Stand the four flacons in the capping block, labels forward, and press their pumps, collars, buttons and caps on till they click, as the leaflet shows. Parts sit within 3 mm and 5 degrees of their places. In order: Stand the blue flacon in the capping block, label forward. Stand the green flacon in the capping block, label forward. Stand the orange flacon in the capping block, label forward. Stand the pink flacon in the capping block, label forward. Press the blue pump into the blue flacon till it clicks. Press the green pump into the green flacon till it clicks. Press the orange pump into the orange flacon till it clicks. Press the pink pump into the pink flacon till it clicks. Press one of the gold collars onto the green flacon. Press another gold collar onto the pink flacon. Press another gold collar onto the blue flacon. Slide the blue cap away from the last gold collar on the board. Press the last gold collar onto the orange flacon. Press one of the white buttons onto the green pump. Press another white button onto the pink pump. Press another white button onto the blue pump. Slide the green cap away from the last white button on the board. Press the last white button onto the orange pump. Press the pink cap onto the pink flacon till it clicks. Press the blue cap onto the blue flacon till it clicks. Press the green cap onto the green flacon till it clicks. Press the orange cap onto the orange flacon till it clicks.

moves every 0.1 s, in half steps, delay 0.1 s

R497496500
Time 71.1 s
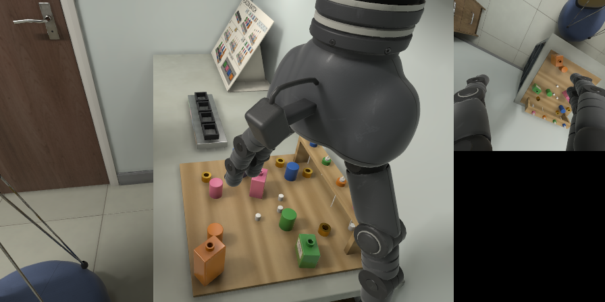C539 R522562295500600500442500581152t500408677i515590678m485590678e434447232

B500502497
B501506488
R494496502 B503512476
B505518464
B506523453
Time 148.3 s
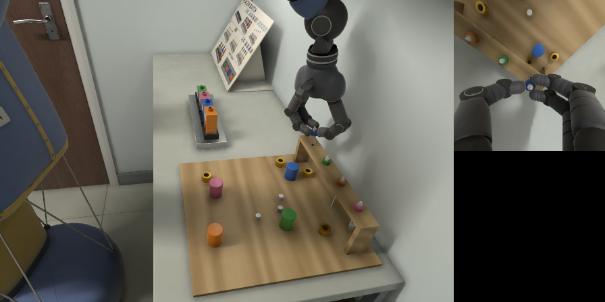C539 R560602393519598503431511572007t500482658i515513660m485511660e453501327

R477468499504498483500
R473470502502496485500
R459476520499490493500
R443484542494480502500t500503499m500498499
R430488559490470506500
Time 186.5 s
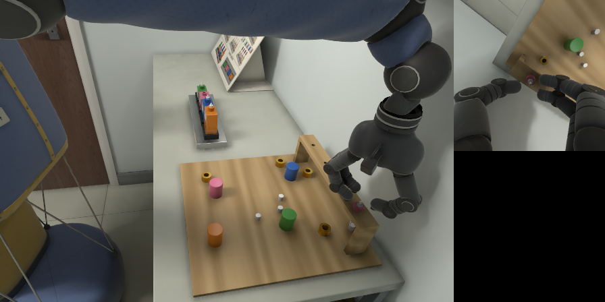C539 R572607342506600501430503572026t500476659i515524660m485524660e457511316

R497512500498500504500i500495500m500495500
R496504501497500503500t500502500i500495500m500495500
R497500503t500503500i500495500m500495500
Rt500503500i500495500m500495500
Rt500504500i500495500m500495500
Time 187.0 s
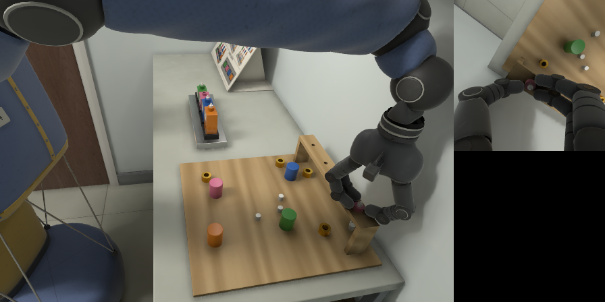C539 R572611342500600500430500572015t500480659i515518660m485518660e461514321

R497498503t500504500i500495500m500495500
Rt500501500i500498500m500495500
Ri500499500m500499500
Rt500501498i500498499m500499499
Rt500504497i500497498m500499498
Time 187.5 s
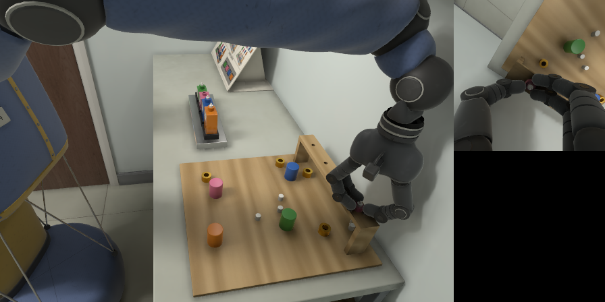C539 R572611342500600500430500572008t500482659i515514661m485512661e461514321

hold
Rm500498499
R498494501502500499500t500503499i500497499
R496484501502500493500m500497499
R493472501502500487500
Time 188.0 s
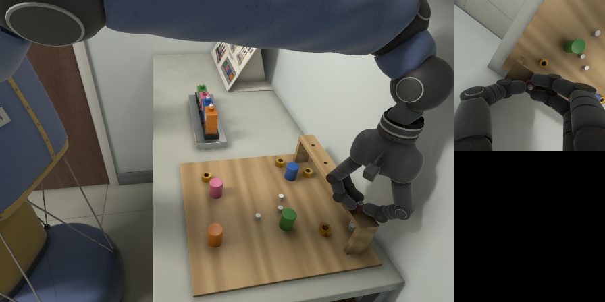C539 R572611342501600500430500572007t500483658i515513660m485512660e461514321

R490462501502500485500
R489464499504500483500
R487466501504500483500
R487468501504500483500e475504432
R484468500504500483500e475508432
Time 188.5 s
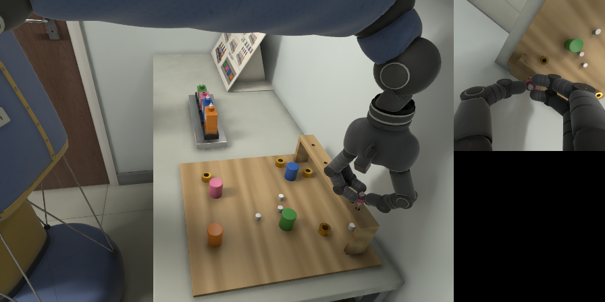C539 R571603342514599502431508572007t500483658i515513660m485512660e452508306

R482468500505500485500
R477472513504498489500
R468478531499494493500
R458488555496488498500
R450492579495482504500
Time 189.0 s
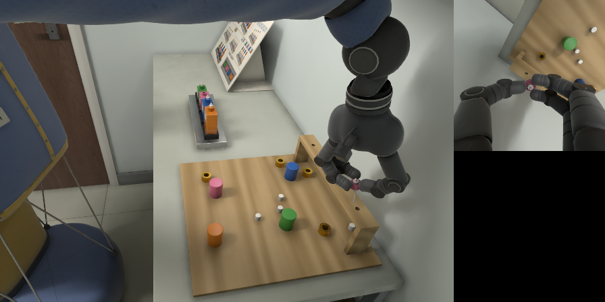C539 R565596344526596505431515571007t500483658i515513660m485512660e444506292

R445496589494480505500
R442496591494480505500i500496498e502480536
R439494591495480507500e502478538
R439492591495480507500t500503499e506480540
R443494590495480507500t500504499i500496498m500497499e506484540
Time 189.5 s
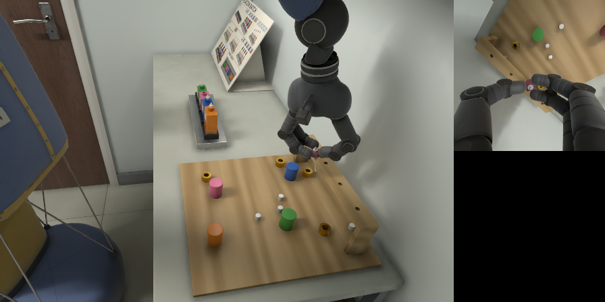C539 R551595367522597504419516557006t500483658i515512660m485512660e442500300

R443496593495478507500i500497499
R442496591495478507500
R440494592497478505500
R440494590497480505500
R440496590497480505500e505484554
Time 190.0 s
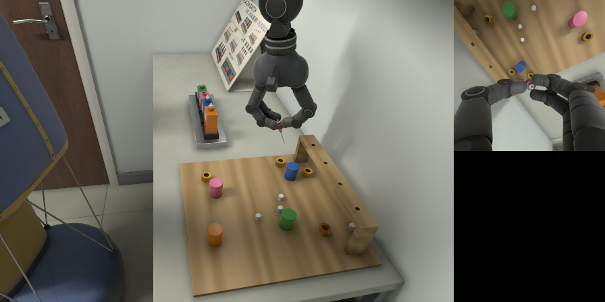C539 R536595391517599503409514539006t500484659i515512660m485512660e444494311

R440494592497480505500
R440494592495478507500
R442496591498478507500
R443496590498480507500
R440494590498480507500e503492561
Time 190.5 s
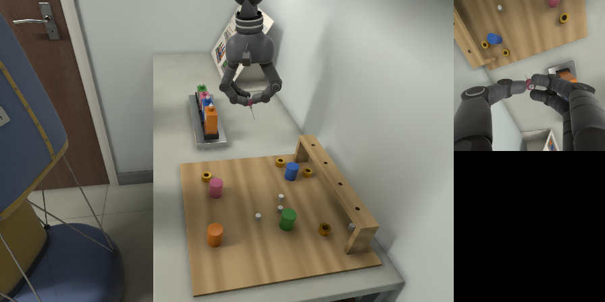C539 R520594416511599502402511520005t500484659i515512660m485512660e444490327

R440494592498478507500e501490565
R440494592498480507500e503494564
R442496591498480507500e503496567
R442498591500478506500
R443498590500478506500
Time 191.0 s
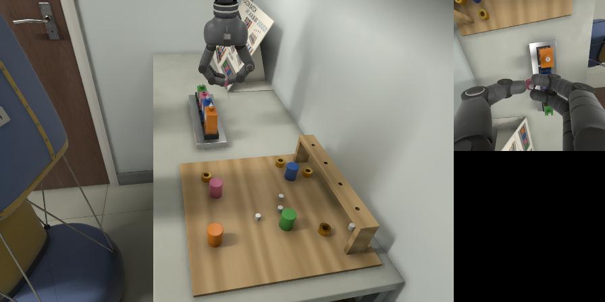C539 R504593440505600501400505500005t500484659i515512660m485512660e444487345

R448502580500482506500
R454508569500484506500
R466514549500490503500
R478516533501494502500
R488514516501496502500
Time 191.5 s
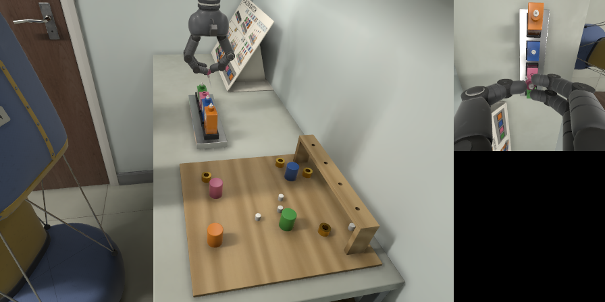C539 R491596461501600500401501484005t500484659i515512660m485512660e445488361

R495508507
R498502501
hold
hold
hold
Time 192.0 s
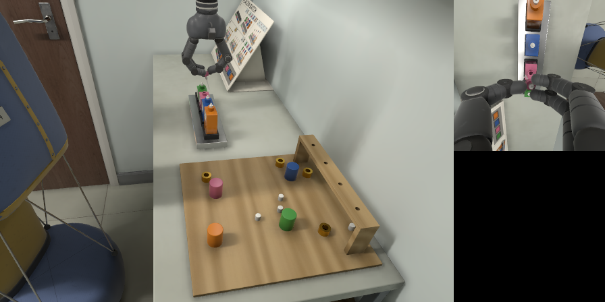C539 R490597462500600501402500483005t500484659i515512660m485512660e446489361

R498500501
hold
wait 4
R497498500
hold
hold
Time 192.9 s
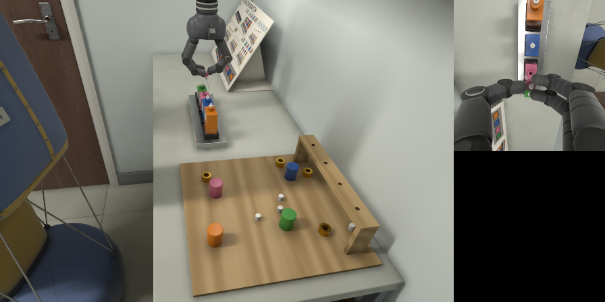C539 R490598462500600501402500483005t500484659i515512660m485512660e446489361

hold
R500494503497500508500
R503490503495500518500
R504490505494500524500
R501494504493500525500
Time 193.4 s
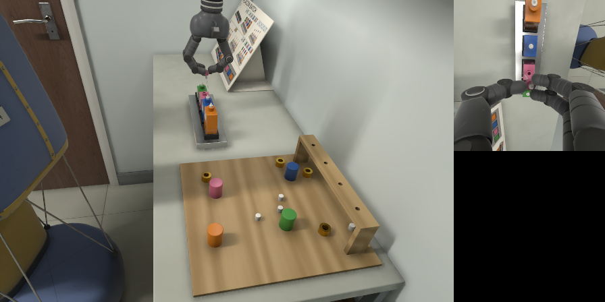C539 R491596462491600499402491483005t500484659i515512660m485512660e446489364

R497502503494500521500
R494508502496500514500t500504498i500496498m500496498
R494508500497500508500t500503498i500497498m500497498
R497506500
R497504500
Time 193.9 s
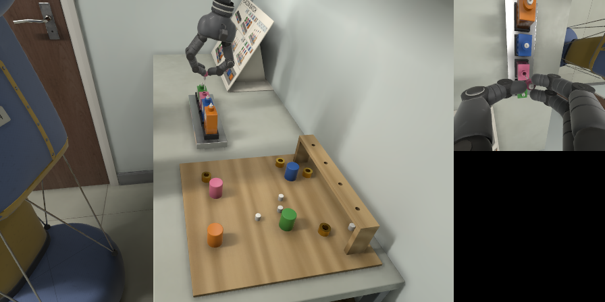C539 R490598462477597495404476483005t500484659i515512660m485512660e447492373

Rm500497499
hold
hold
hold
hold
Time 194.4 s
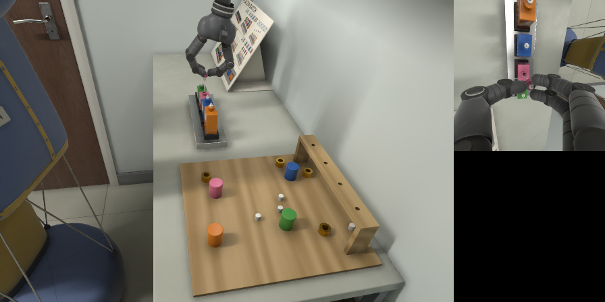C539 R490598462477597495404476483006t500484659i515512660m485512660e447492373

hold
R498508501503500500500
R498520504e515516487
R498532501503500500500e519520488
R498542501
R497548500
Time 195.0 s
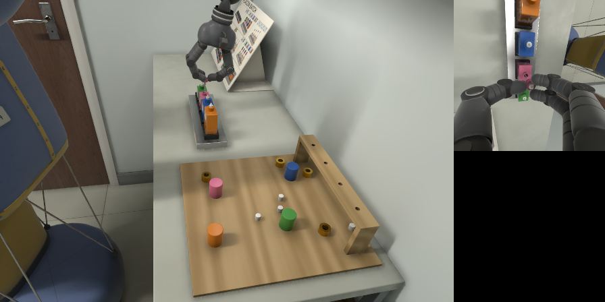C539 R490604462476597497404476483005t500484659i515512660m485512660e450495371

R497548500
R498536501
R498526501
R497514500
R497504500
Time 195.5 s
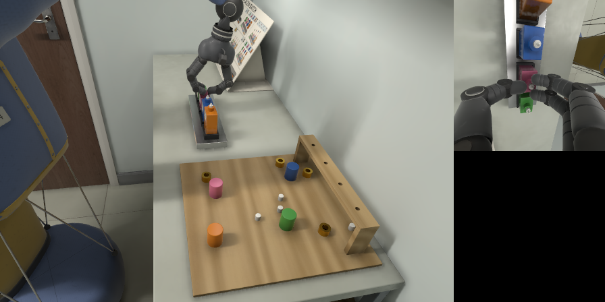C539 R490614462476597497404476483006t500484658i515512660m485512660e455501370

Rm500497498
Rt500504498m500496498
Rt500506497i500495498m500494497
Rt500512494i500490496m500490495
Rt500517490i500486493m500486492
hold
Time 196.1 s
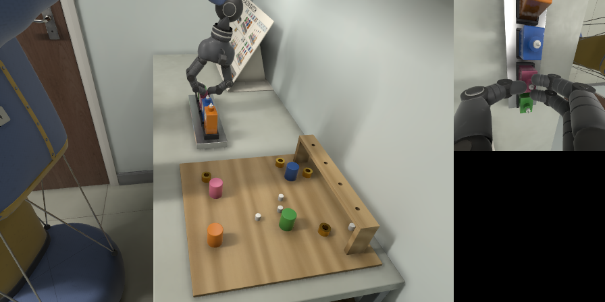C539 R490614462477597497404476483006t500484658i515512660m485512660e455502369

R498506501i500485492m500485491
R498510501
R497514500t500517489m500485492
R496520501
R497522500
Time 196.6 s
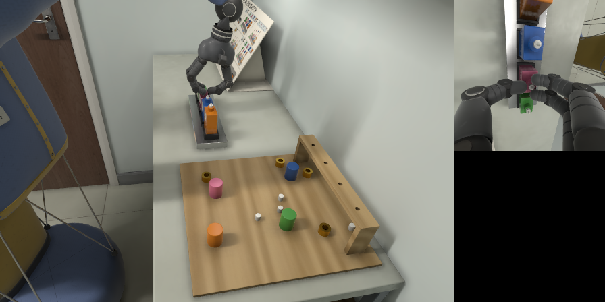C539 R490614462477597497404477483005t500484658i515512660m485512659e455502369

R497522500
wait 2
R496514501t500509496i500492497m500492497
R496506501t500499500i500499500m500499500
R496502501t500498500i500501500m500501500
R496498501t500497500i500503500m500503500
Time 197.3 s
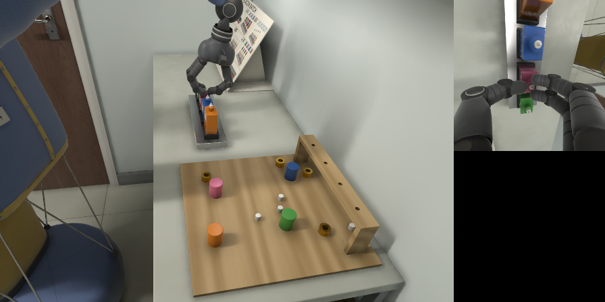C539 R490614462477597497404476483006t500484658i515512659m485512659e456502369

Rt500496500i500505500m500505500
Rt500494500i500509501m500509501
Ri500509501m500510501
Rt500497501i500508501m500509501
hold
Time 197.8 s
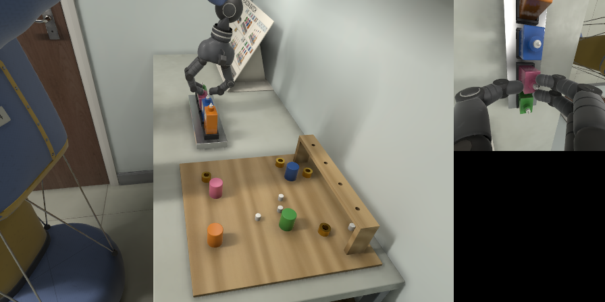C539 R490614462477597497404476483021t500477658i515521660m485521660e455502369

Ri500501500m500500501
Ri500488504m500488504
hold
Ri500488504m500488504
Ri500487503m500490504
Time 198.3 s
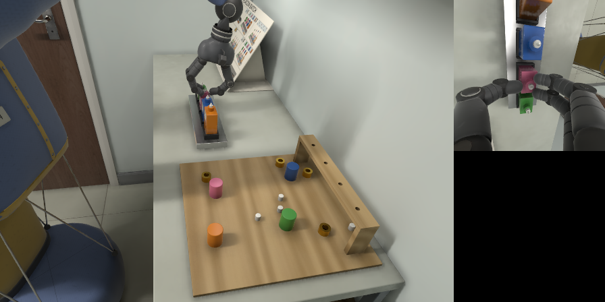C539 R490614462476597497404476483015t500477659i515515664m485515664e455502369

Ri500487502m500490503
R498498501i500487502m500487502
Ri500487501m500487501
Ri500487501m500490502
Ri500487500m500498505
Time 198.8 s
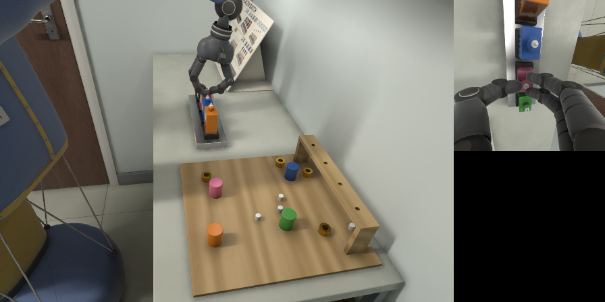C539 R490613462477597497404476483005t500475660i515502669m485502669e455501369

Ri500487500m500510508
Ri500488501m500524510
hold
Ri500508502m500526507
R498518504i500505500m500508503
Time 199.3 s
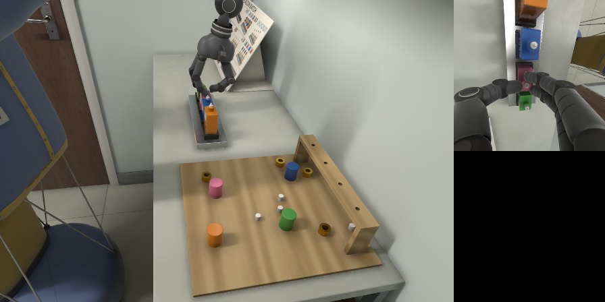C539 R490612462477597497404477484008t500477659i515497673m485516678e454500370

R498512504t500499501i500502501m500485495
R497504503i500498501m500479490
R495500504t500499500m500486490
R497498505m500491491
R498496504t500500501m500492492
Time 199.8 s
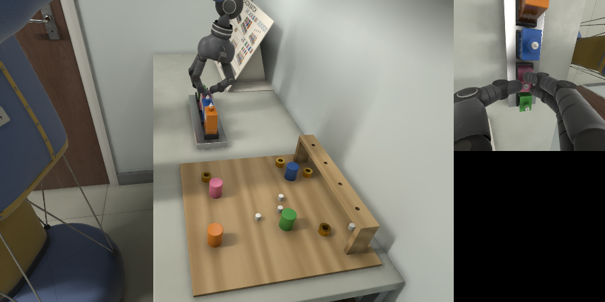C539 R490612462477597496404476483006t500476660i515497671m485512673e454501370

R498494504t500494501i500524506m500509497
Ri500528507m500514500
R497496503i500530506m500516501
Rt500498498i500516502m500508499
Rt500495499i500511497m500509497
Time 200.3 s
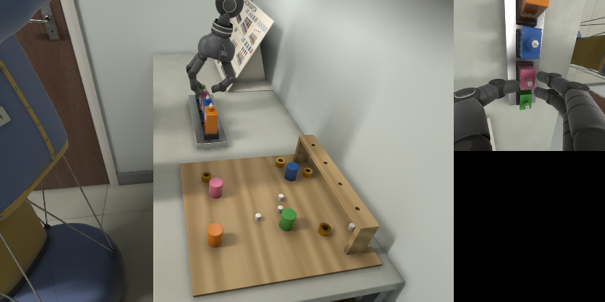C539 R490611462477597497404476483030t500470660i515525678m485521669e454500370

R497498500i500508493m500509494
Ri500507491m500509493
Rt500500498i500505490m500505494
Rt500502499i500501490m500502497
Rt500500501i500499491
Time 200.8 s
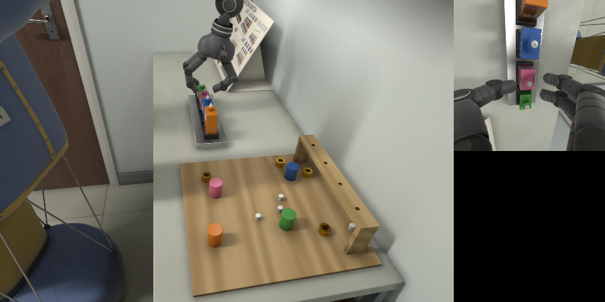C539 R490611462476597497404476483043t500467658i515535667m485531660e454500369

Ri500497495m500501500
Rt500499500
Ri500499500
Rt500494506i500506506m500507507
Rt500479516i500525517m500525517
Rt500459519i500545518m500546518
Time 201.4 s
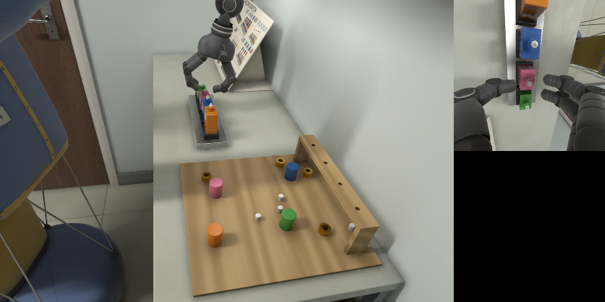C539 R490611462476597497404476483049t500463662i515535664m485535664e454500369

Rt500451511i500549510m500550510
Rt500467503m500534502
Rt500480498i500517499m500516499
Ri500506499
Rm500501500
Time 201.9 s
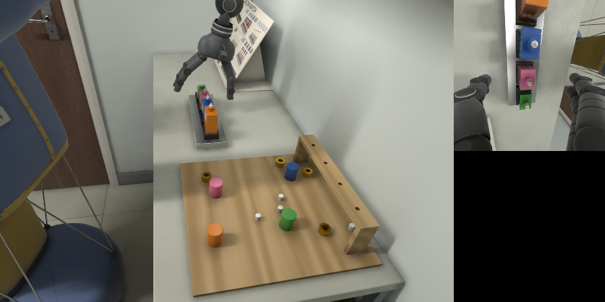C539 R490611462476597497404476483152t500411677i515590678m485590678e454500369

Rt500505500i500496500m500496500
R498496501t500512500i500488500m500488500
R498492501i500488500
R500490500t500509499i500489499m500490499
R501490502t500507499i500489499m500490499
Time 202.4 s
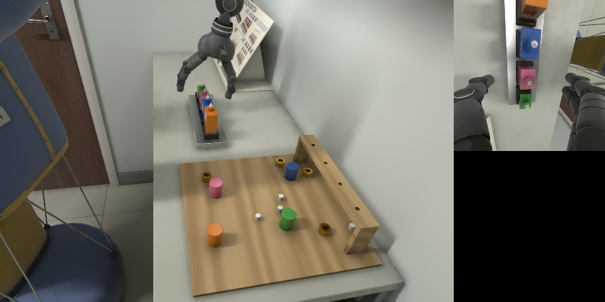C539 R490610462476597497404476483136t500420677i515579678m485579679e454500370

R501490502t500506500i500488500m500489500
R501488502t500506500i500487500m500488500
R501486502t500506500i500487500m500488500
R501484502t500507500i500488500m500488500
R501484502t500508500i500487500m500488500
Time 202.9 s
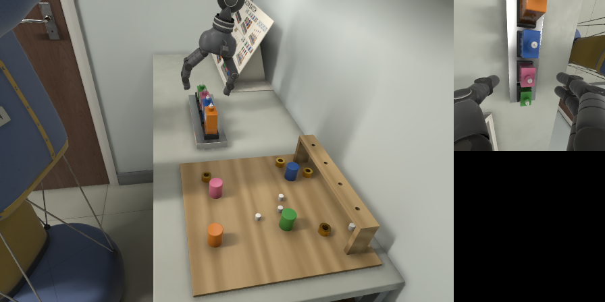C539 R491607462477597497404476483109t500430677i515560678m485562678e453498370

R501484502t500508500i500487500m500488500
R500484503t500509500i500488500m500488500
R501484502t500509500i500488500m500488500
R501484502t500510500i500488500m500488500
R501486502t500510500i500488500m500488500
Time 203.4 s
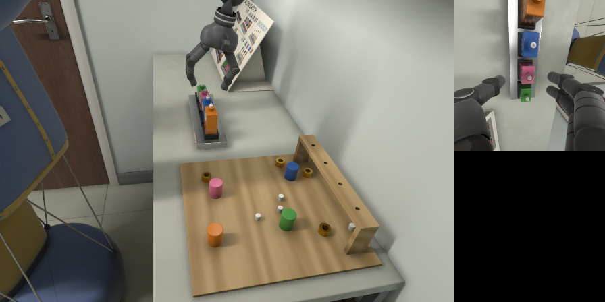C539 R492604462477597497404476483079t500442677i515543678m485545678e451496371

R501486502t500510500i500495500m500489500
R501488502t500512500i500495500m500495500
R498488501t500512500i500497500m500495500
R498488501t500512500
R500488500t500504499i500496499m500495499
